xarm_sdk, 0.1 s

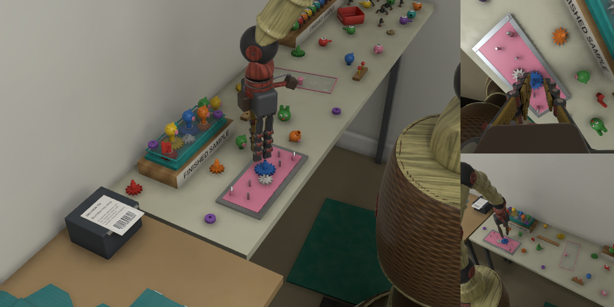R 507 17 80, 0 0 -100, 65 -76 0, 26. Base. Camera 247 1080 931, 23 -75 -62, -96 -28 -2
arm.set_servo_cartesian([507.2, 16.6, 80.3, 179.9, 0.2, 40.4])
arm.set_gripper_position(166)
base.move(0.0, 0.0, 0.0)

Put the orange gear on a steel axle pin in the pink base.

arm.set_servo_cartesian([558.9, 22.4, 81.5, 180.1, 0.5, 40.3])
arm.set_gripper_position(172)
base.move(-0.1, 0.0, 0.0)
